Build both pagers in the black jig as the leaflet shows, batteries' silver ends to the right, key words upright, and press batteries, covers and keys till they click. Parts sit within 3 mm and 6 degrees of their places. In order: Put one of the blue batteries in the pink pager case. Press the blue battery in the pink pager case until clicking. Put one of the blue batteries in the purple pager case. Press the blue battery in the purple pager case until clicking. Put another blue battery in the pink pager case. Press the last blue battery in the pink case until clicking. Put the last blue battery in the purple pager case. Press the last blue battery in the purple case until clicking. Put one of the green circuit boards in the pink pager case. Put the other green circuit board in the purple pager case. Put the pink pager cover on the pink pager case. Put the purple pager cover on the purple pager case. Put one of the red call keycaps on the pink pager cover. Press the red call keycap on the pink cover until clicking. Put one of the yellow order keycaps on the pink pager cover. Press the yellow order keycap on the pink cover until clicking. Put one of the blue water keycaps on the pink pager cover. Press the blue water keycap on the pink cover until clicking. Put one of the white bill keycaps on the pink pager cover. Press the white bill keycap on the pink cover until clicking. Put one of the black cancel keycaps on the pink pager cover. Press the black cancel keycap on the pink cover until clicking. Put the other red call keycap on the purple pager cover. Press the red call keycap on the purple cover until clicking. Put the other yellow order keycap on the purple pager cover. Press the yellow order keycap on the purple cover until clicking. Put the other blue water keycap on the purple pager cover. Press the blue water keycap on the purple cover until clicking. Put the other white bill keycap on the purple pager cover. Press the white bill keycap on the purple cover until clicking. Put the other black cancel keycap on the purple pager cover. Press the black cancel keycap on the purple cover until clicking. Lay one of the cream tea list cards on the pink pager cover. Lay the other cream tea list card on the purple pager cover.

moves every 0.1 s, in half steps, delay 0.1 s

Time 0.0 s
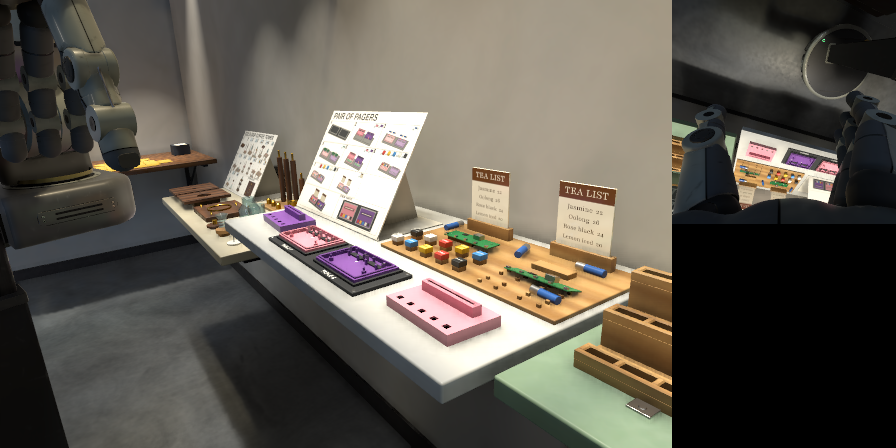C517 R440509348500600500429500570152t500408676i530590678m500590678r470590678e391412429

hold
B500500503
B500500510
B500500519
B500500529
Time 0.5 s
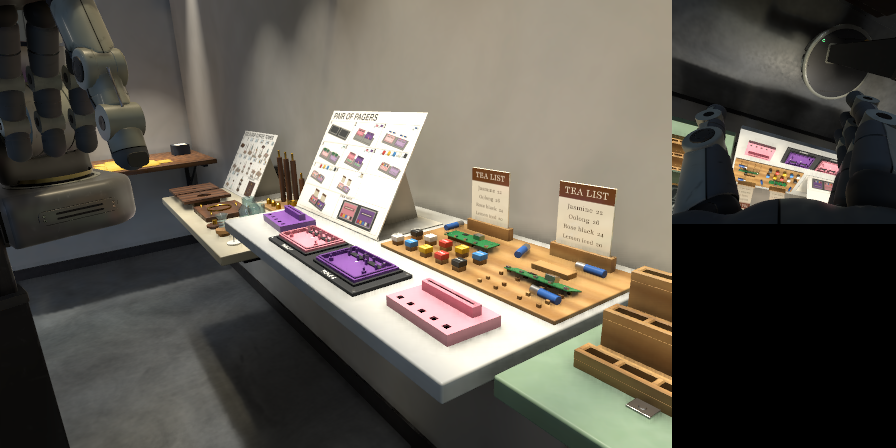C517 R442509349500600500427500569152t500408676i530590678m500590678r470590678e391412429

R501500502 B500500538
B500500547
B500500554
B500500561
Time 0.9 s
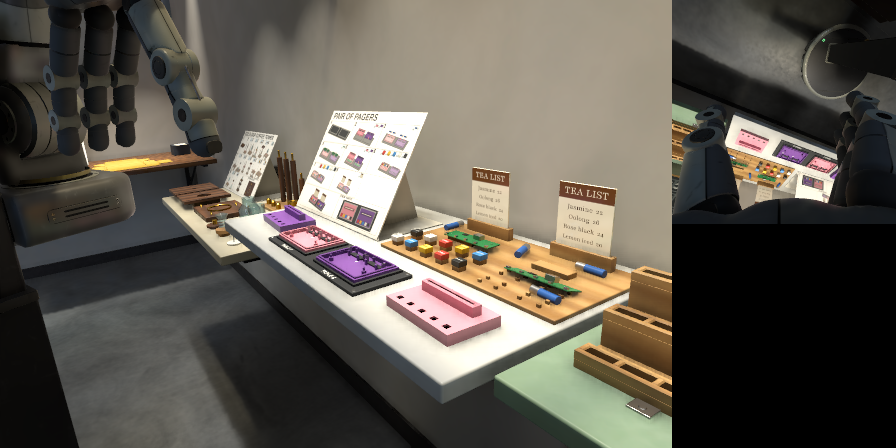C517 R452509360500600500419500559152t500408676i530590678m500590678r470590678e391412432

R501500502 B500500567
B500500572
B500500576
B500500578
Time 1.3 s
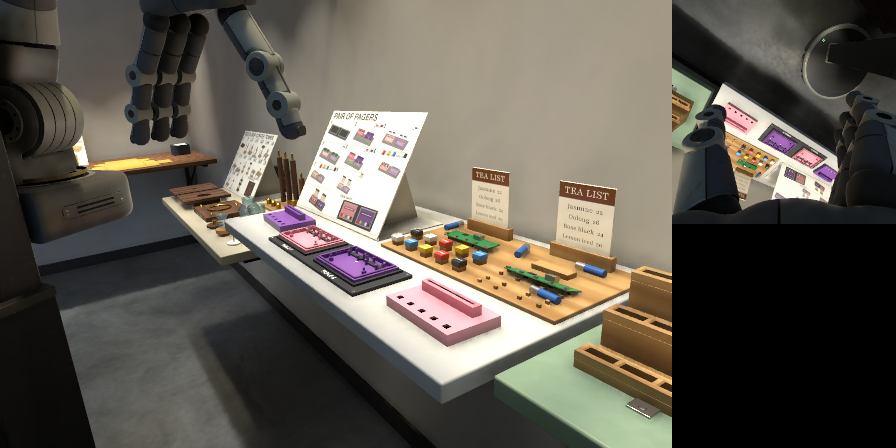C517 R465509380500600500409500541152t500408676i530590678m500590678r470590678e391412438

B500500580
B500500580
B500500579
B500500577
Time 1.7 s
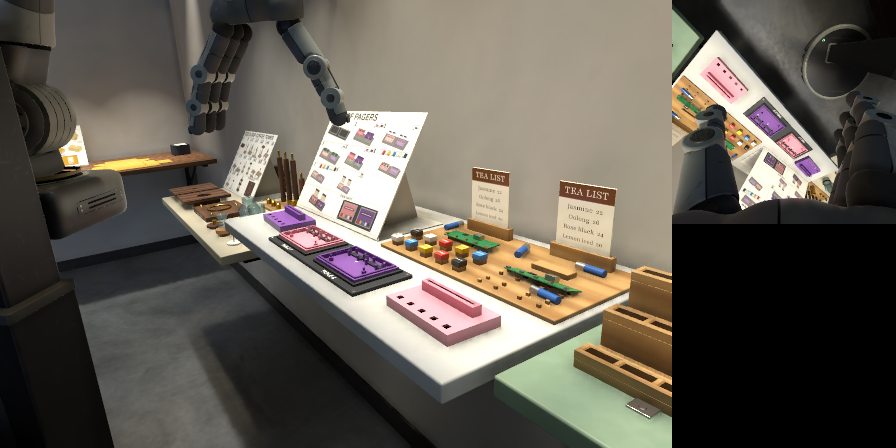C517 R475509407500600500402500518152t500408676i530590678m500590678r470590678e389412445

B500500574
B500500571
B500500565
B500500559
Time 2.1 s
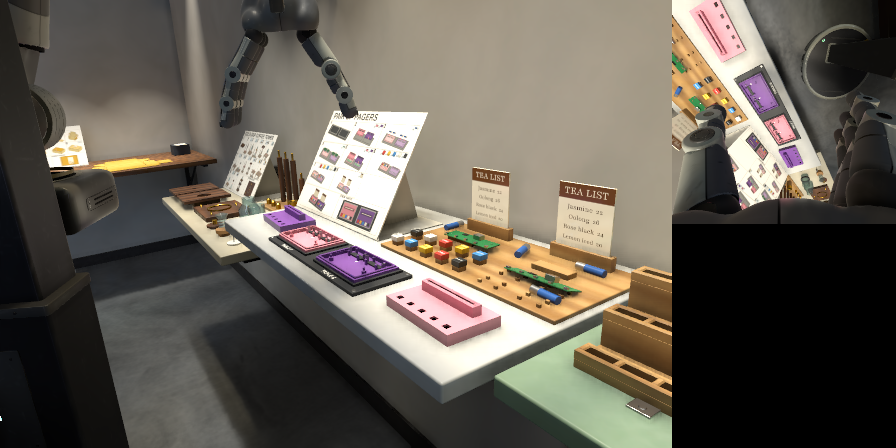C517 R478509433500600500400500496152t500408676i530590678m500590678r470590678e385412451

B500500551
B500500543
B500500535
R501500498 B500500526
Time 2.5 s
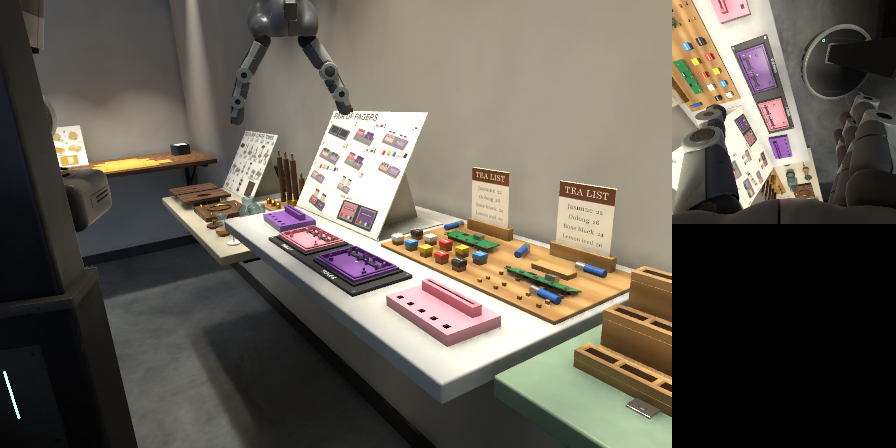C517 R477509450500600500402500481152t500408676i530590678m500590678r470590678e382412454

B500500516
B500500507
B495500501
B486500499
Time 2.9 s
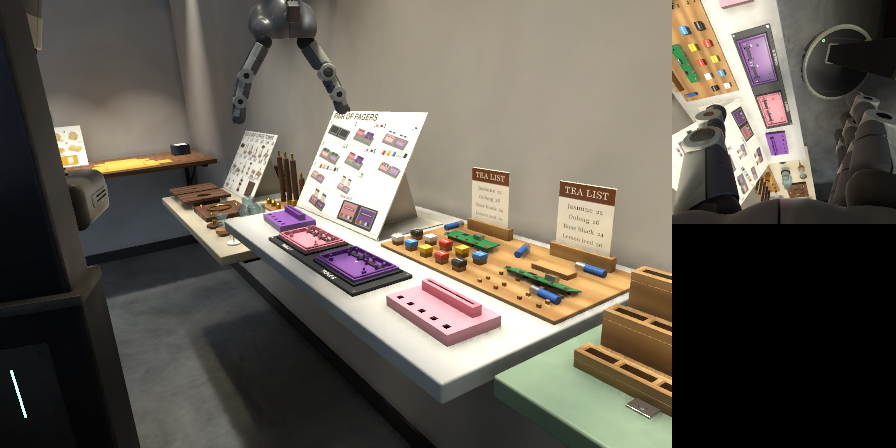C517 R476509455500600500403500477152t500408676i530590678m500590678r470590678e381412455

B475500499
B465500500
B456500500
B449500500
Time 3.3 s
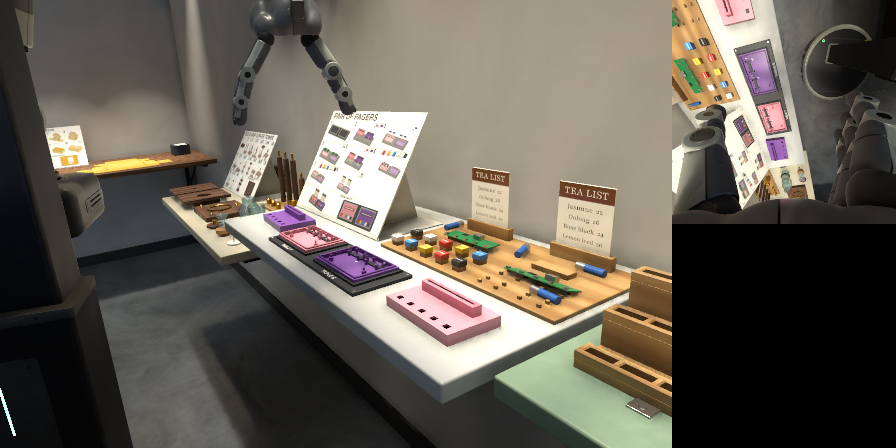C517 R479509443500600500403500477152t500408676i530590678m500590678r470590678e384412446

B443500500
B438500500
B435500500
B433500500
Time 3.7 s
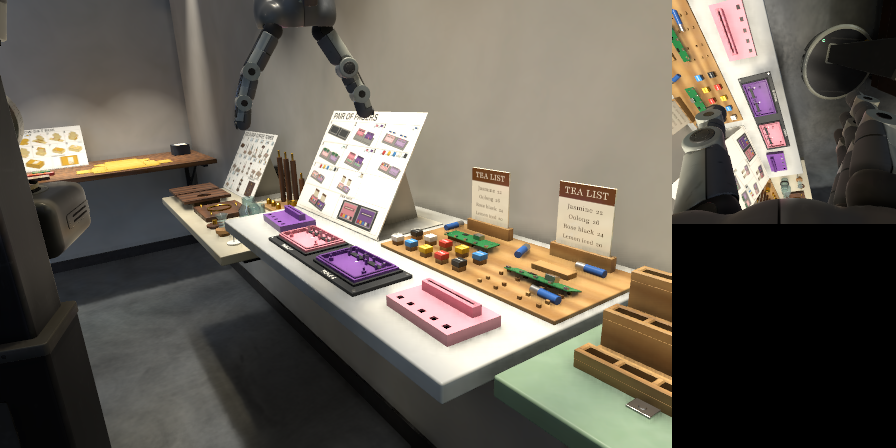C517 R485509417500600500403500477152t500408676i530590678m500590678r470590678e389412422

B434500500
B437500500
B441500500
B446500500
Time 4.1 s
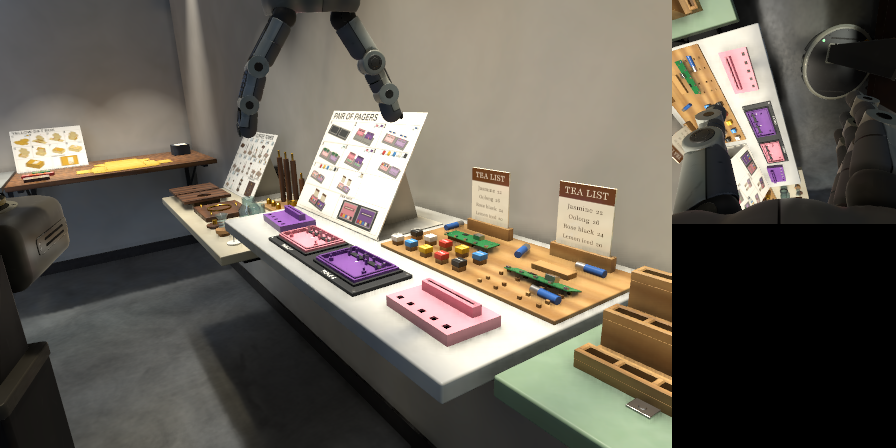C517 R492509390500600500403500477152t500408676i530590678m500590678r470590678e396412394

B454500500
B463500500
B472500500
B483500500
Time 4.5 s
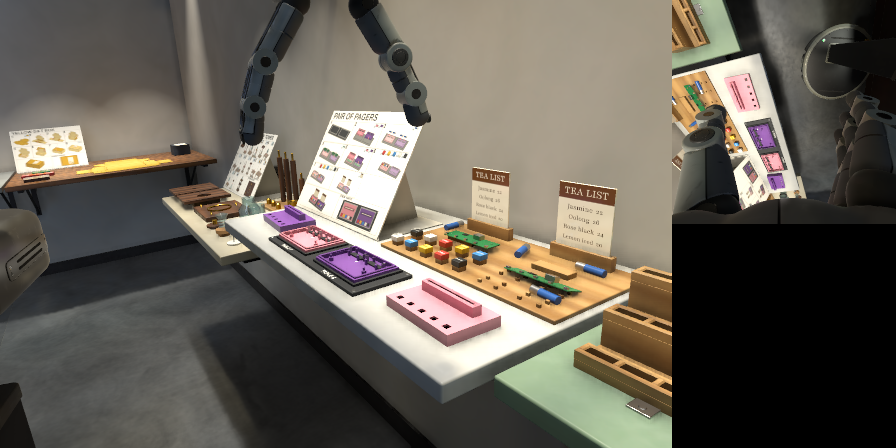C517 R496509371500600500403500477152t500408676i530590678m500590678r470590678e401412374

hold
B500500496
B504500488
B506500478
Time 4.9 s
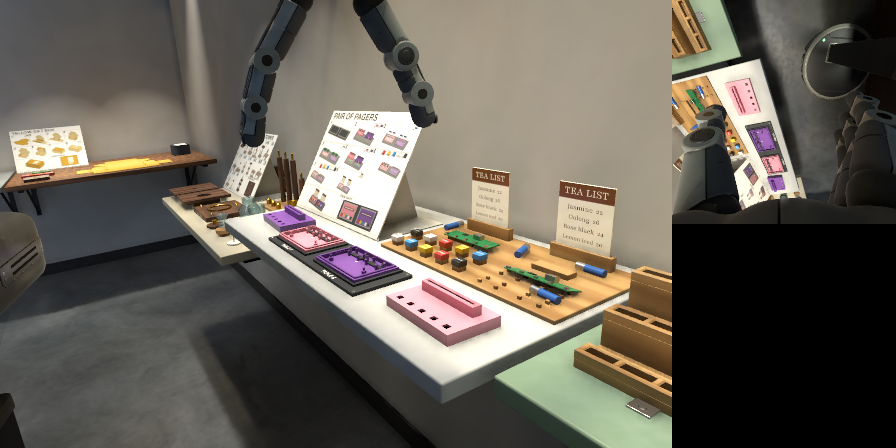C517 R497509368500600500403500477152t500408676i530590678m500590678r470590678e402412369

R501498496 B508500468
B510500460
B512499453
B514499446
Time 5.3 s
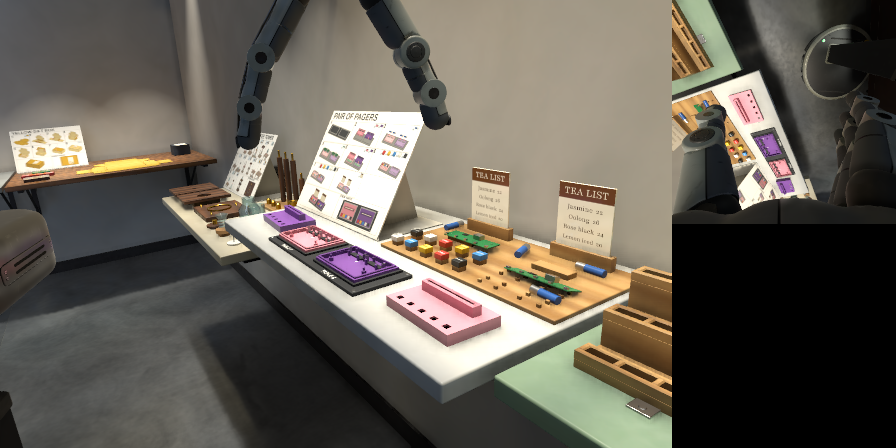C517 R498509359500600500401500488152t500408676i530590678m500590678r470590678e403412371

B516499440
B517499435
R500500500 B518499429
B519498424
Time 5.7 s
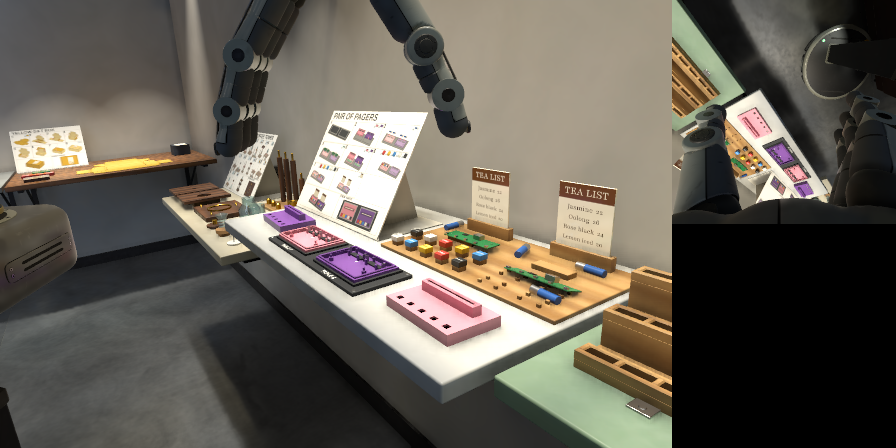C517 R497509344500600500400500507152t500408676i530590678m500590678r470590678e406412373

B520498422
B521498421
R500500500 B521498421
B521498420
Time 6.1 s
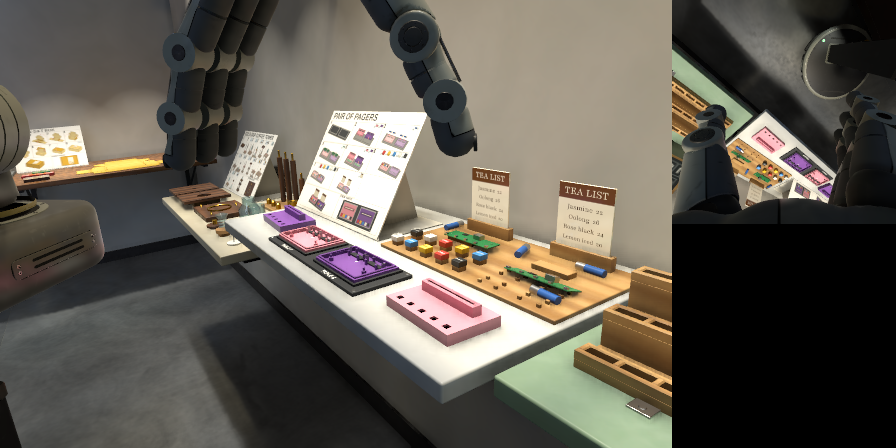C517 R492509326500600500405500531152t500408676i530590678m500590678r470590678e411412376

B520498421
B520498423
B519498426
B518498431
